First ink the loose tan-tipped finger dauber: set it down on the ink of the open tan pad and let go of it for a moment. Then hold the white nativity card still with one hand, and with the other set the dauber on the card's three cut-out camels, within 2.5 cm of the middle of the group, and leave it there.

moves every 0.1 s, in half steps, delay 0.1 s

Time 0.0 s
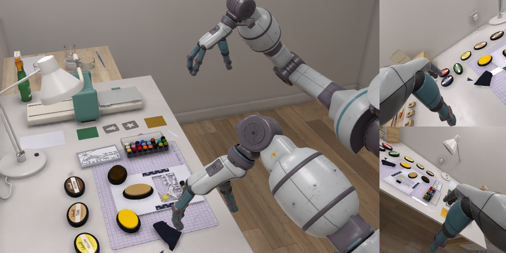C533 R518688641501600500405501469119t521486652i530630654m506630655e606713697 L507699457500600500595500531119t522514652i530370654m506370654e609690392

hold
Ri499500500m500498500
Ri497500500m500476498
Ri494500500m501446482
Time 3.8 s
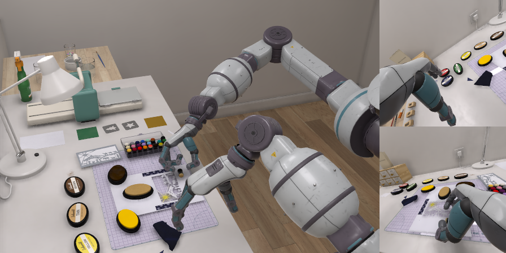C533 R491746561515571431402500479021t524529633i525587635m508554593e585680683 L507699457500600500595500531119t522514652i530370654m506370654e609690392

R494500540500508500500
R495500558500510500500
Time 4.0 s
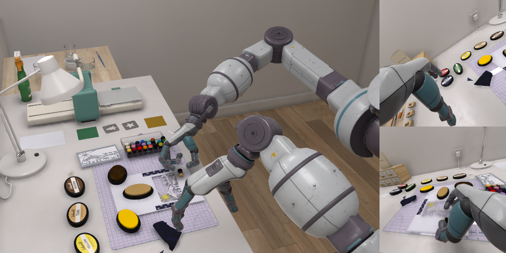C533 R490746563514571431402500481021t524529633i525587635m508554593e587681684 L507699457500600500595500531119t522514652i530370654m506370654e609690392

R494500566500510500500
R495502558500510500500
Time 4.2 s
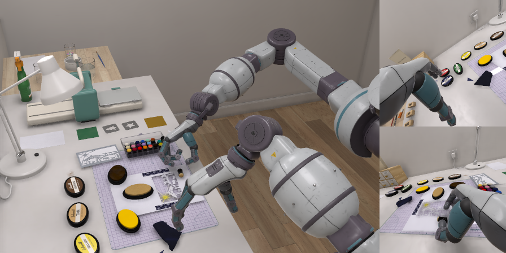C533 R490746570511571430401500484021t524529633i525587635m508554593e590684687 L507699457500600500595500531119t522514652i530370654m506370654e609690392

R496502542500510500500
R498502520
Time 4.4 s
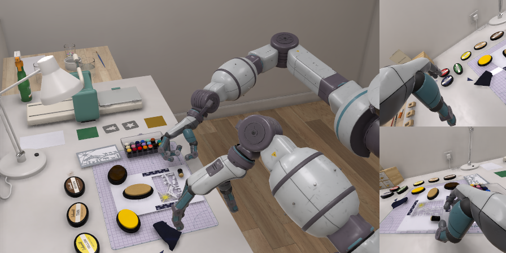C533 R489746575509571430401500488021t524529633i525587635m508554593e595690691 L507699457500600500595500531119t522514652i530370654m506370654e609691392

hold
R500500500
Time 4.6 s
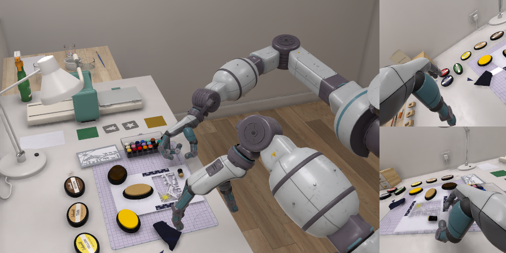C533 R489746577507571429401500490021t524529633i525587635m508554593e597692692 L507699457500600500595500531119t522514652i530370654m506370654e609691392

hold
R500500498
R502508482500498500500
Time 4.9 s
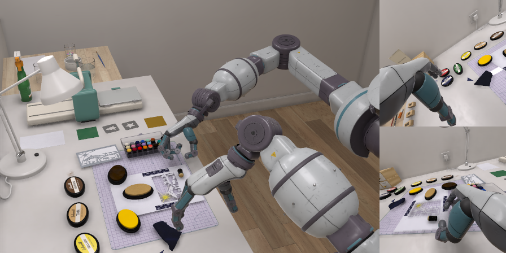C533 R489746577507571430401500490021t524529633i525587635m508554593e597692692 L507699457500600500595500531119t522514652i530370654m506370654e609690392

R503518464500496500500
R505526452500494500500
